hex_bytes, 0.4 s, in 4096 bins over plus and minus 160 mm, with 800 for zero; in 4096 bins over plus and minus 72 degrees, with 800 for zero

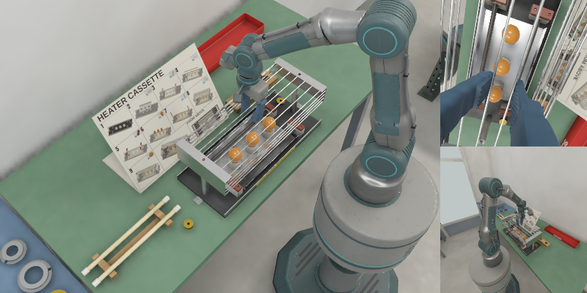R 63 1159 958, -1 100 1, -73 -1 68, 31. Base. Camera 1347, -1 82 58, 100 2 0

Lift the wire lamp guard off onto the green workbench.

4E28A06CE7FC7F9716C15800800800
